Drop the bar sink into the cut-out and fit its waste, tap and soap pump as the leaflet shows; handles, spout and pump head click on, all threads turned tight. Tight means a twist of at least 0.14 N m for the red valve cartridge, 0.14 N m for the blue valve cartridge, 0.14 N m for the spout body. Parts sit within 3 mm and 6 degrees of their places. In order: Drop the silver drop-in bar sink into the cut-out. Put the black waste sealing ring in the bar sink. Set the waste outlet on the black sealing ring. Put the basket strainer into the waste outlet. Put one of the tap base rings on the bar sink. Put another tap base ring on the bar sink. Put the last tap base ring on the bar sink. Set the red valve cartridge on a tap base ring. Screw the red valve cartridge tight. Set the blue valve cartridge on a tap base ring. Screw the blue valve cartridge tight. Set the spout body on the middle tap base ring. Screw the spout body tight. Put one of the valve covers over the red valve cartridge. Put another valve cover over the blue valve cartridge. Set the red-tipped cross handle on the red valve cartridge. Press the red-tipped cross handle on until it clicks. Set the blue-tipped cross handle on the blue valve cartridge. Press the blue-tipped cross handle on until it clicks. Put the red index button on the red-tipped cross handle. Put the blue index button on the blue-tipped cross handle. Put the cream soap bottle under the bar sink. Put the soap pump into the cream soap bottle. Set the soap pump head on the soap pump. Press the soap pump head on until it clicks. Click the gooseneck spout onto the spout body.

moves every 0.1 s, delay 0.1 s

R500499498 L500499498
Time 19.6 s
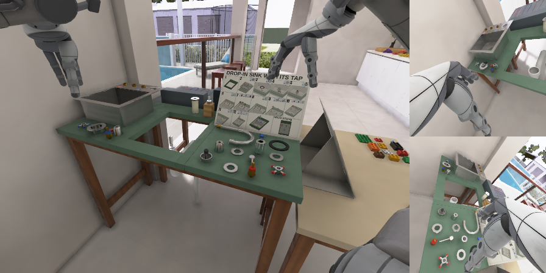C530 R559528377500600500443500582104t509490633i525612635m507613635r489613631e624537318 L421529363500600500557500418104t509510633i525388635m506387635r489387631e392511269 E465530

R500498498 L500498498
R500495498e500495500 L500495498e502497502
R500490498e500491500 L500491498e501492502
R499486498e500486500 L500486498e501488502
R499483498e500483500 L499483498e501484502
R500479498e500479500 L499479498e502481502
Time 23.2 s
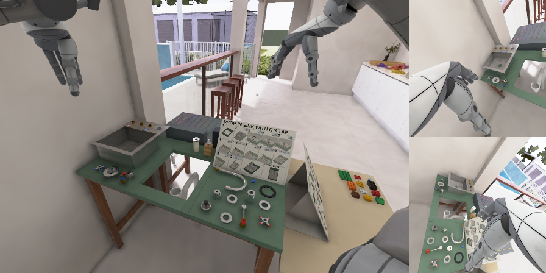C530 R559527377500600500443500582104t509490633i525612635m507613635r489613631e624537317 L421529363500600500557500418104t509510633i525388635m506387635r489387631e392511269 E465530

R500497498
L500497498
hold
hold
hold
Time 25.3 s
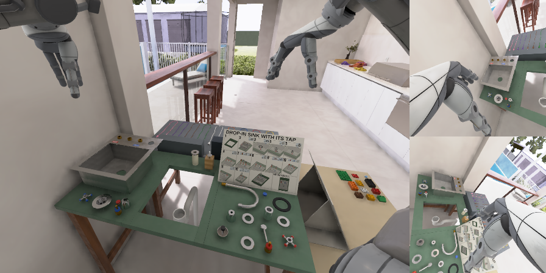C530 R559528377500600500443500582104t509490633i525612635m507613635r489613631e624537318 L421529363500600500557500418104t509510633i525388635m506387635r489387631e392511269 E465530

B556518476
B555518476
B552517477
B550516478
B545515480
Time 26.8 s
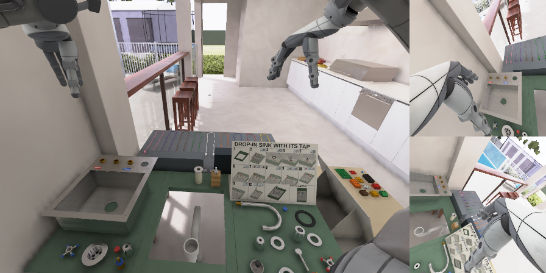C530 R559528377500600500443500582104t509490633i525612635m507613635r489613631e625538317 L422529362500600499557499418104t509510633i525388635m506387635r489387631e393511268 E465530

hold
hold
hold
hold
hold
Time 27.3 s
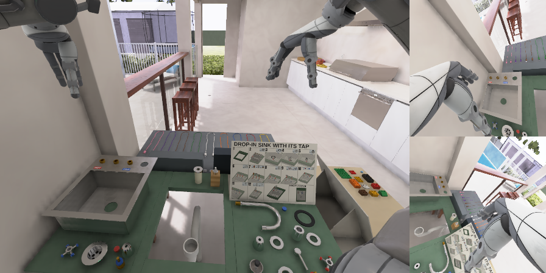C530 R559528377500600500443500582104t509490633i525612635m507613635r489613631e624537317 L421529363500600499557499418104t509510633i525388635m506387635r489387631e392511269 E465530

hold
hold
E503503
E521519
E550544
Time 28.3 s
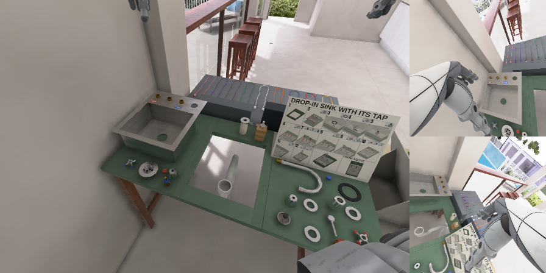C547 R604522352500600500473500596104t509490633i525612635m507613635r489613631e646531275 L469523384500600500527500404104t509510633i525388635m506387635r489387631e411505305 E484547

hold
hold
hold
hold
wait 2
Re500505505
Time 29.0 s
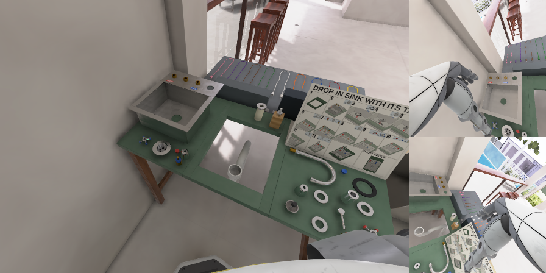C550 R612521346500600500479500598104t509490633i525612635m507613635r489613631e649530266 L479522386500600500521500402104t509510633i525388635m506387635r489387631e416504311 E488550

Re499507512
Re499509513
Re499509512
Re499510512
Re498510515
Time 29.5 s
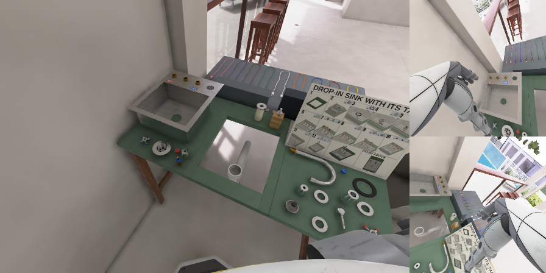C550 R612521346500600500479500598104t509490633i525612635m507613635r489613631e649534271 L479522386500600500521500402104t509510633i525388635m506387635r489387631e416504311 E488550

Re497511517
R499499498e496512519
Re495513521
Re494513522
Re495511517
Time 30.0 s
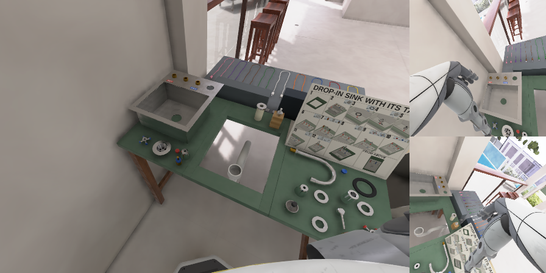C550 R612521346500600500479500598104t509490633i525612635m507613635r489613631e647541280 L479522386500600500521500402104t509510633i525388635m506387635r489387631e416504311 E488550

hold
hold
hold
hold
Lr500505501
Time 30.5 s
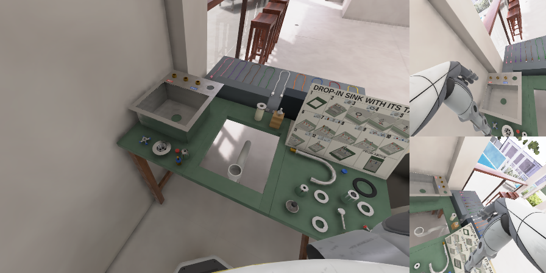C550 R612520346500600500479500598104t509490633i525612635m507613635r489613631e646544284 L479522386500600500521500402104t509510633i525388635m506387635r489387631e416503311 E488550

Lr499529498
Li501500500r499563474
Lr501563447
Lr504536447
Lr503510467
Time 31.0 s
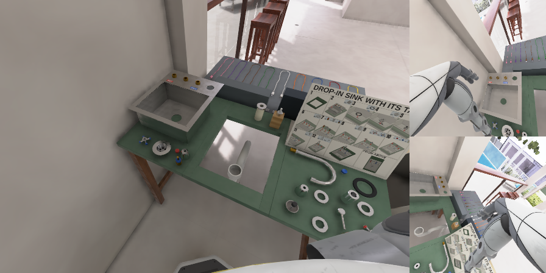C550 R612521346500600500479500598104t509490633i525612635m507613635r489613631e646543284 L479522386500600500521500402104t509510633i526388635m506387635r490454595e416503311 E488550

hold
Lr500500494
hold
Rr500495501
Rr499471498
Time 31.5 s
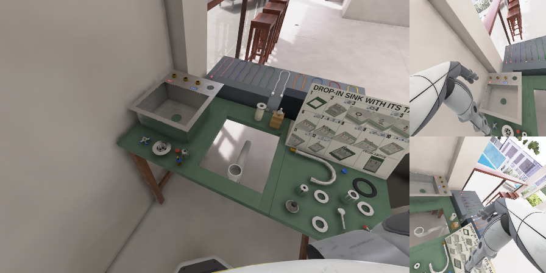C550 R612521346500600500479500598104t509490633i525612635m507613635r489613631e646544284 L479522386500600500521500402104t509510633i526388635m506387635r489456571e416504311 E488550

Ri501500500r499437474
Rr501438447
Rr505464446
Rr503490468
Rr499498490
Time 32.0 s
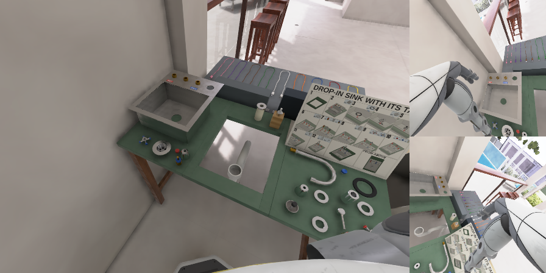C550 R612520346500600500479500598104t509490633i526612635m507613635r490544579e646544284 L479522386500600500521500402104t509510633i526388635m506387635r489456571e416504311 E488550

Rr500500495
R497497500t501505501i500497501m500497500 L497499499t501495501i500503501m500503500
R493494503t501508501i500493501m500494500r500501497e501487494 L493498500500501500500t501492501i500507501m500506500
R485498510500501500500t502510500i500490500m500491500e503479485 L487504503t502490500i500510500m500509500
R475511519501502500500t502510500i500490500m500489500e503479483 L479521505500502500500t502490500i500510500m500511500
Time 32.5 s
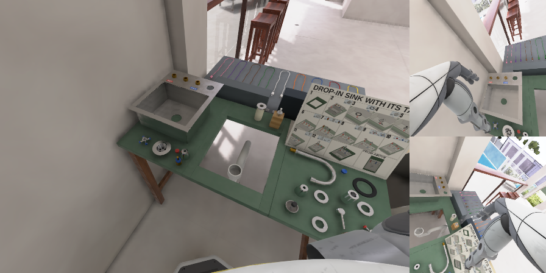C550 R610520348500600500479500598095t510496634i526607636m506609635r489544572e646541283 L477522386500600499520500402096t510504634i526393636m506392635r489456571e415504310 E488550

R467524526501502501500t502510500i500491499m500489500e501486490 L474537508500504501500t502490500i500509499m500511500
R464532530501503501500t501505500i500496500m500490500e499488496 L472544510500505501500t502490500i500509500m500511500
R466533530502503501500t501505500i500496500m500495500e497487500 L474544510500505501500t502489500i500510500m500511500
R469530526502503501500t500502500i500499500m500499500e496483500 L477540508500506501500t502489500i500511500m500511500
R473527522502503502500t500499500i500501500m501500500e494478501 L480536505500506501500t501496500i500506500m500507500
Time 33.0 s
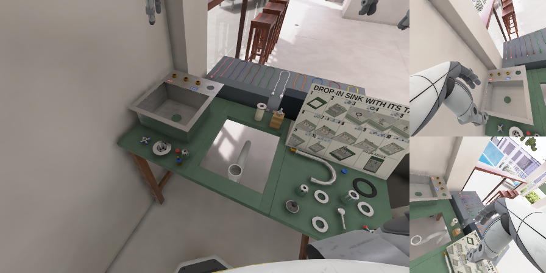C550 R594534363500600500484500599072t511507634i526596636m506595635r489543572e646530278 L465542392498600499513500401064t512488634i526408636m506409635r489456571e404515311 E488550

R475527519502504502500t500501500i500498500m500498500e495497514 L480534504500506502500t501487499i499507500m500506499r500500499
R474527520502504502500t500510500i500495500m500495500r500500499e494523534 L480535505500507502500t500501500i500501500m500501500r500501500
R471528524502504502500t501524498i499488500m500489499r500500497 L479537508500509502500t500499500i500504500m500503500
R468532528502505501500t500499500i500500499m500501500r499500500 L477542510500510502500t500493499i500505499m500505499r499500500
R465534529503506501500t499492500i500502500m500503500r500500501 L474545509501511502500t500501500i500501500m501500500r500500501
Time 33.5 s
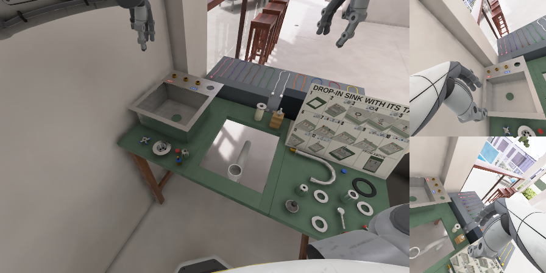C550 R580549376497600502491498600051t514521634i525589636m507588635r489544570e642533289 L454562396494600500498500400050t513482634i525416636m506416635r489457571e394527310 E488550

R463533528503507501500 L473545508501512503500t500501500m501500500
R464532526503508501500 L473544507501513503500t499504501i500499501m500499501e486525494
R466533526503508501500 L474544507501512503500e487524493
R467535528502508501500 L474545507501511502500i500501500e489526494
R467535529502508501500 L475546508501511502500e492526496
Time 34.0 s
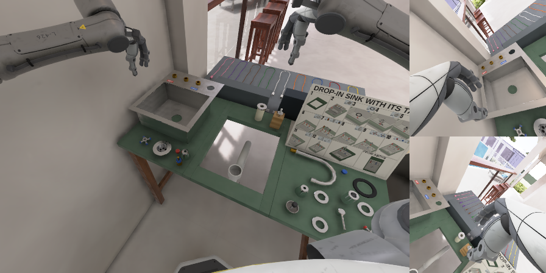C550 R562568391496600506505494600068t512509634i525593636m507593635r489544571e631551311 L441587401489599503476500403048t513482634i525417636m507417635r489457572e385542306 E488550

R467534529503509501500 L474546509501510502500
R466535528503509501500 L473546509501509502500
R466534528503508501500 L474544508502507502500
R466535528503508501500 L474545507502506501500
R467534528503508501500 L476545507501505501500
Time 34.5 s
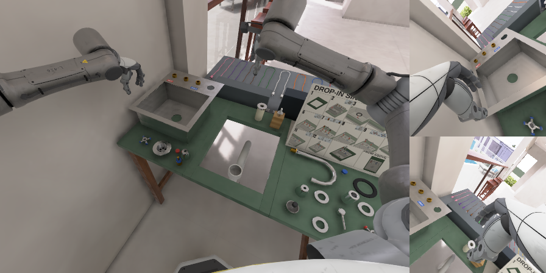C550 R544586407495599510520492598068t512509634i525593636m507593635r489544571e613566327 L427611407485599506461500408048t513481634i525418636m507417635r489457572e382554302 E488550

R467534529503507501500 L478546507501504501500
R467535529503507501500 L483543505501503501500e509521503
R468536529503506500500 L490532502501502500500
R468535529502506500500e454512514 L496519500501501500500
R468535529502505501500 L499508498
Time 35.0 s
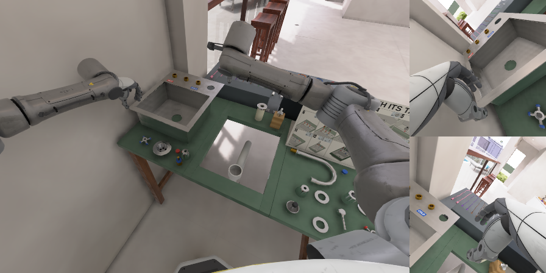C550 R526605423496599514532488594068t512509634i525593636m507593635r489544571e591577336 L419633410485599508455500411048t513481634i525418636m507417635r489457572e384566302 E488550

R468534529502504501500
R469535528502504501500
R470536528502503500500
R472539526502503500500
R477538522
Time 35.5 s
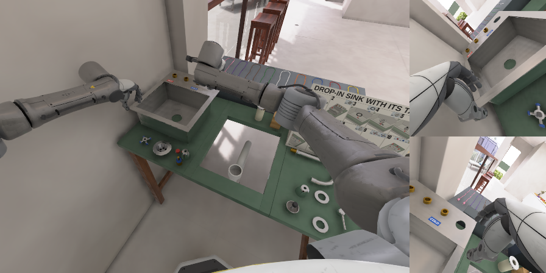C550 R508624439497599516538487592068t512509634i525593636m507593635r489544571e565582341 L419634410485599508455501411048t513481634i525418636m507417635r489457572e384567302 E488550

R488532512502502501500
R498521504 L501499498
R504512500
hold
hold
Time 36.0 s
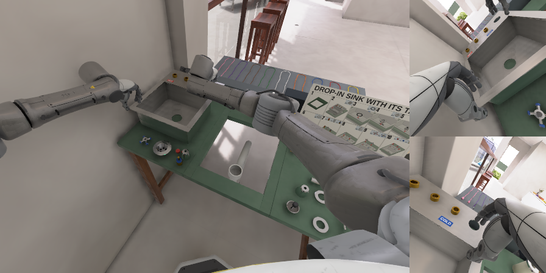C550 R503636445497598517540486590068t512509634i525593636m507593635r489544571e549585340 L419634410485599508455501411048t513481634i525418636m507417635r489457572e384567302 E488550

hold
hold
hold
R502498497 L502498498
R502497496 L502497497
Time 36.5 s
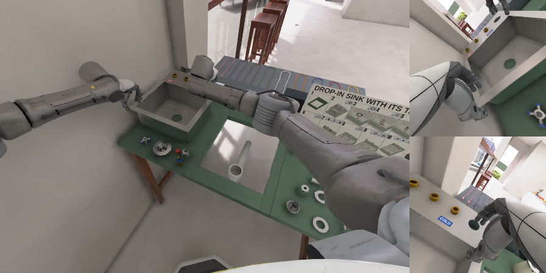C550 R503636445496598517540485590068t512509634i525593636m507593635r489544571e549585340 L419634410485599508455501411048t513481634i525418636m507417635r489457572e384567302 E488550

hold
hold
hold
R501500499 L501500499
R502504503 L501503503
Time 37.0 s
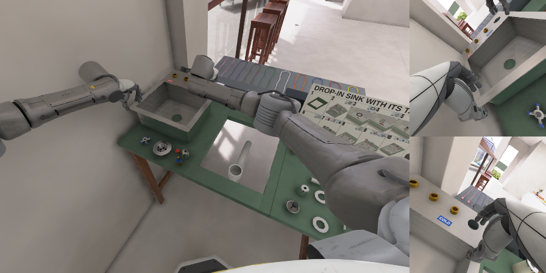C550 R504636444496598517540485590068t512509634i525593636m507593635r489544571e550586340 L419634410485599508455501411048t513481634i525418636m507417635r489457572e384567301 E488550

R502508506 L502508507500501501500
R502513508499500500500 L503513509
R503517508 L502517508
R502518504 L502519504500500500500
R501517499 L501518500
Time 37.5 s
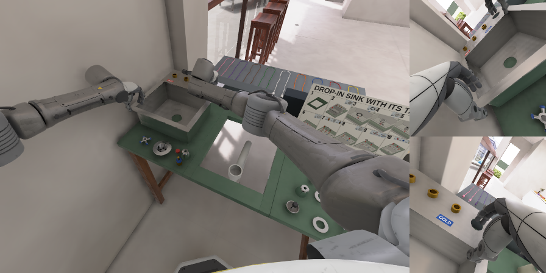C550 R504643449496599516540487591068t512509634i525593636m507593635r489544571e541585339 L419641414485598508454500411048t513481634i525418636m507417635r489457572e389570304 E488550

R501516496e474501493 L501515497
R502512495e476499494 L501512497
R503505495 L501506498
hold
Rm500501500 L501499498
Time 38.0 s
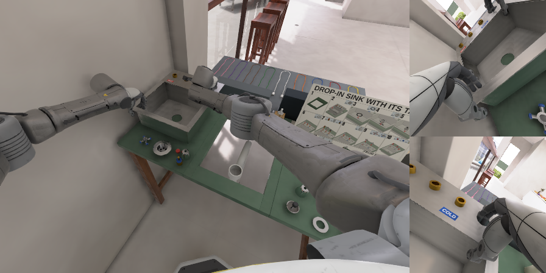C550 R504650450496599516540486591068t512509634i525593636m507593635r489544571e531585337 L419647414485598508454500411048t513481634i525418636m507417635r489457572e392575305 E488550

hold
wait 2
Rt501504500i500497500m500497500 Lt501496500i500504500m500504500
Rt501507500i500494500m500493500 Lt501492500i500507500m500507500
Rt502510500i500491500m500490500 Lt502489500i500510500m500510500
Rt502511500i500489500m500489500 Lt502489500i500511500m500511500
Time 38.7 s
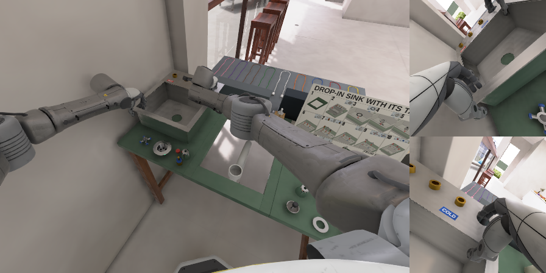C550 R504650450497599517540486590063t512511634i525590636m507590635r489544571e531585337 L419647414485598508454500411041t514478634i525421636m507421635r489457572e392575305 E488550

Rt502510500i500489500m500489500 Li500505500
Rt500498500i500488500m500489500 Lt501490497i499506498m500505498r500499498
Rt500500499i500499500m499500500 Lt502477492i498513496m500511495r500500497
Rt501518497i499494498m499496498r500500498 Lt504463483i497520493m499518491r500500497
Rt503537491i499487496m499490495r500500497 Lt504462481i498521492m499519491r500500497
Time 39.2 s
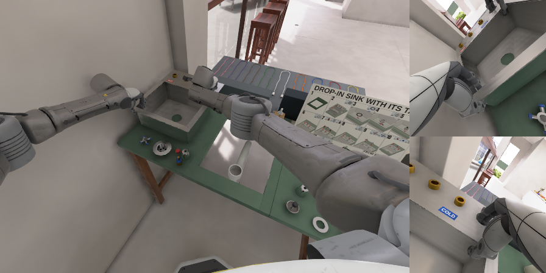C550 R504650450496599516541486590045t513515634i526578636m507575635r489544571e531585337 L419647414485598508454500411021t516467633i525430635m507430635r489456570e392575305 E488550

Rt505547484i498480494m500482492r500500497 Lt505461481i498522492m499520491r500500497
R502496495501500500500t504541486m500487495r500500497 Lt504462481r500500497
Rt504542485i498477494m499484495r500500497 Lt504462481r500500497
Rt504541485r500500497 Lt504462481r500499497
Rt504541484r500500497 Lt504463482i496521492m499519492r500499497
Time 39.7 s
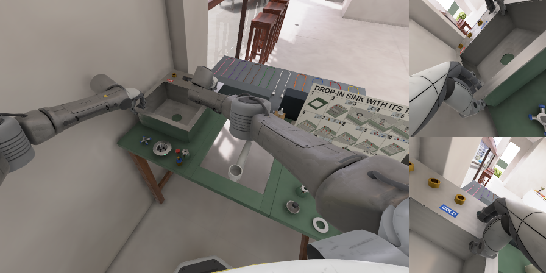C550 R504650449496599516541487590033t514524633i524575634m507570632r489544567e531585336 L420648414485598509454501411018t516465633i527431635m507431634r489457566e392575304 E488550

Rt504542484r500501497 Lt504464483m499518492r500499497
Rt504543484r500501497 Lt503466484i496520493m498517493r500499497
Rt504543483r500501497 Lt503467485i497519493
Rt504543483 Lt503468485r500499499
Rt503543483r500501498 Lt503468486m500517493r500498499
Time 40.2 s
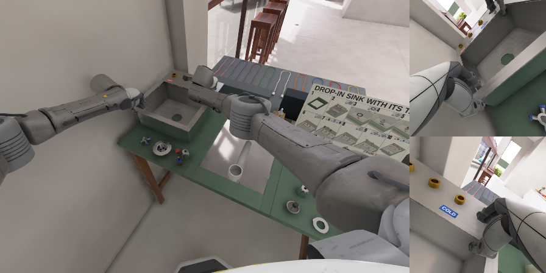C550 R504650449496599515541488591033t514523634i524574635m507569633r489545562e531585336 L420648414485598509454501411018t516465633i526431635m506431635r489455561e392575304 E488550

Rt503543483 Lt503468486
Rt503543483r500502499 Lt503468486
Rt503543483 Lt503468486
R502493495t503543483i500480494e493501497 L501496497t503468486i497518494m498516493
R502490495t503543483e489502496 L501493497t503469486
R502486494t503543483e495504497 L500488497t503469487
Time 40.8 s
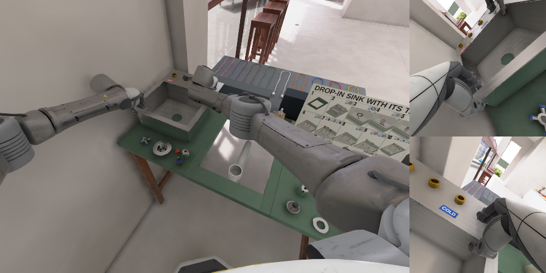C550 R504650449496599515541488591033t514523634i524574635m507569633r489547560e531585336 L420648414485598509454501411019t516465633i526431635m507431635r489453560e392575304 E488550

R503481494t502543483e508504501 L501480497t503469486
R504475494t502542483 L502474496t503469486
R504468494t502542483 L502469496t503469486
R503468495t502542484 L502469497t503469487
R501472495t502542484 L501472497t501475489i497518493m500515494
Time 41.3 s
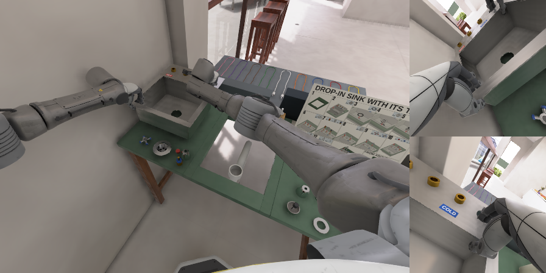C550 R504642448496599515541488590032t514524633i524574634m507569633r489547560e538587336 L420640413485598509454501411009t517459631i525434635m506434633r489453560e389570303 E488550

R500479496t502542484i499481495 L500479497t501474488i497521491m499518492
R500484497t502542484 L500484497t501473487i497522491
R501489497t501541485i499481495m498487495 L501489497t500475489i497520492
Rt501539486i500482495 Lt500476489i496519492m500516492e508494507
R502494496t500538487i500483496m498488496 Lt499478491i497518493m500515493
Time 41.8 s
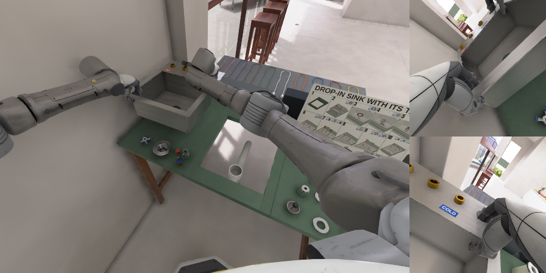C550 R504633448495599514541489591033t514523634i524574635m507570633r489547560e541585338 L420631413485598510454502411006t518457630i526435635m505435634r489453560e387566303 E488550

Rt500537487 Lt499479491i498517493
Rt501540485i500482495m499487495 Lt498481492m500514493
Rt500540486 Lt498482493i497516494m500513494
Rt500539486 L502496497t497484494i497515494m500512494
R504495494t500540485 L505496495t497484494
R509495490t500539485 L509496491t497484494m500512495
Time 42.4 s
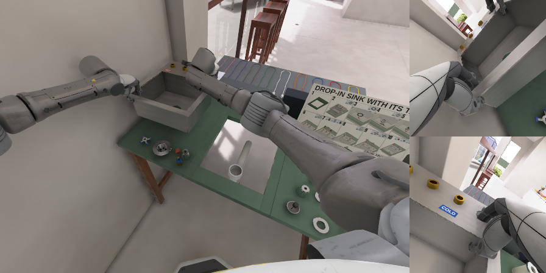C550 R504633448495599514541489590033t514523634i525574635m508570633r489547560e541585338 L420631413485598509454501411007t517458631i525435635m506435634r489453560e387565303 E488550

R516496485t500540485 L516496485t497483494i498514495m500511495
R523495480t500540485m497486494 L522496480t497483494
R530496474504499499500t500540485 L529497475t497483494
R535496471t500540485 L535499471500500501500t496483494
R538498469t500541484e547520485 L538499468t496484494i498513495
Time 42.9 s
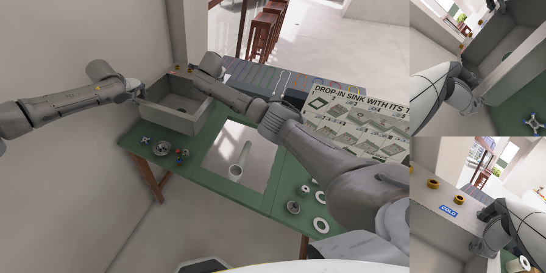C550 R513633441496599516541487590033t514523634i525574635m507570633r489547560e558594335 L428632406485598509454501411008t517459632i525435635m507435634r489453560e384567300 E488550

R539497468503500499500t501542484e546517483 L538499467500500500500t496484494m499510495
R539497467503500498500t501542484e545515480 L538499468t495485494
R539497467504500498500t501543484i499482495m499485494e543513479 L538500468500500500500t495485494
R539498468t501543483e542511477 L538500468t495484494
R539498468t500543484e540509476 L538500468500501500500t495483494m500511495
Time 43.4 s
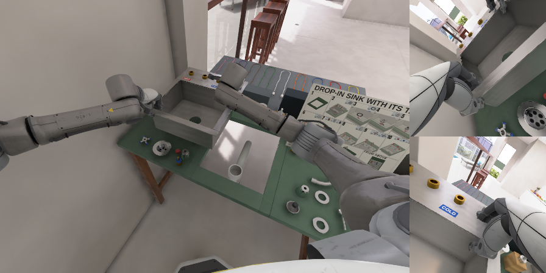C550 R533634425496598518541485590033t514523634i525574635m507570633r489547560e583603325 L448633391485598512454504411009t517460632i525435635m506435634r489453560e382574298 E488550

R539497468503500499500t500542484m498486494e539507475 L538499468t495482494i499514495
R539497467t500542484e539505473 L538500467500500500500t495482493
R538496468503500498500t500542484i500482495e538503471 L538500467t495483493
R538497468504500498500t500542484e537501470 L537499468t494484494i498513495m499510495
R538497468t500542484e536499468 L537499468500501500500t494486495i497512496
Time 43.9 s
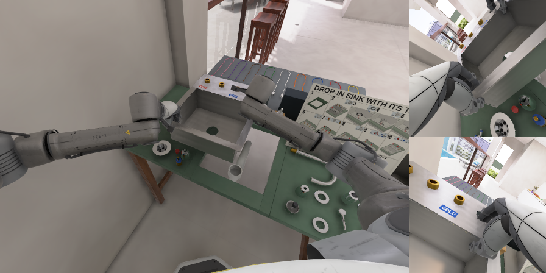C550 R553634409496598520542484589033t514523634i525574635m508569633r489547560e604607311 L468635375485598514454506411008t517459632i526435635m507435634r489453560e387581299 E488550

R538497468t500542484e535497467 L537500467t494486495m499509496
R537497468503500498500t500542484e534494466 L537500468t494486495
R537497468504500498500t500542484i500483495e533493464 L536500468500500500500t493487495
R536500469t500542484e531492463 L535502469t493487495i499511495m500508496
R532505471t500541484e525494465 L532507472t493488495
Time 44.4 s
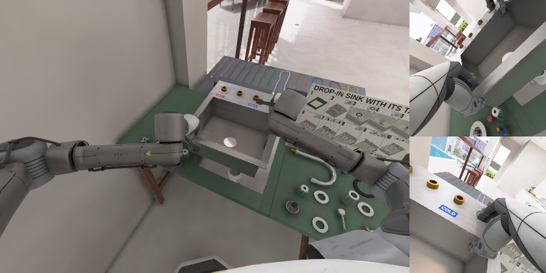C550 R573635393496598522542482589033t514523634i525574635m508569633r489547560e623605293 L488636359486598516453508412009t517460632i525435635m507435634r489453560e398590302 E488550

R520513481503499498500t500542484i499484496e513501475 L520515482t493487496
R508519491t500542484e502508485 L507521491t493485495m499508496
R500517497t500543483i499483496e496510493 L499518497t494481493i498512495m499510495
R498509499503500498500t500543483e496507497 L498510499t494481492
R499501498t500543483i500482495e498503499 L499502498t493481493i497514495m499511495
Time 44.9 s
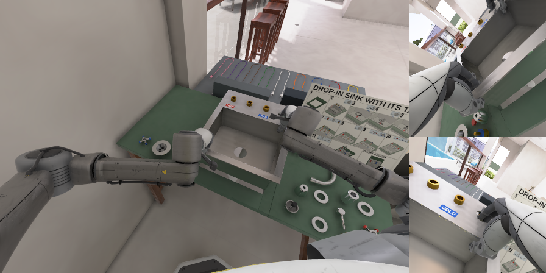C550 R582644386496597522541481589033t514523634i525574635m508569633r489547560e629605281 L497645352485598516453507412009t517460632i526435634m507435634r489453560e405598302 E488550

Rt500542484e499502499 Lt493482493
Rt499541484 Lt493481493m499512495
Rt499541484i500483495 Lt493481493
Rt499542484 Lt493482494m500511495
Rt499542484 Lt492483494
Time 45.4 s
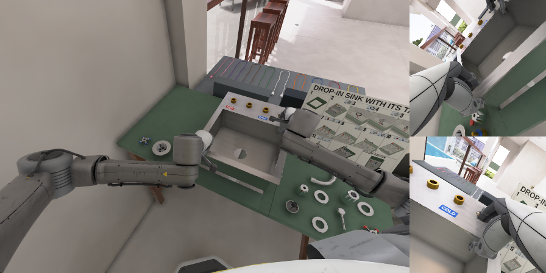C550 R583645386496597522542481589033t514523633i525574635m508569633r489547560e629606281 L498647352486598516453508412008t517460632i525435635m507436634r489453560e405598302 E488550

Rt500543484 L498496498499500501500t492484494i498513495m499510495
Rt500543483 L497496498t492485495i499512496m499508496
Rt500543483 L497496498t492486495i499511496
Rt499543483 Lt492486495
Rt499543484 Lt493487496i498511496
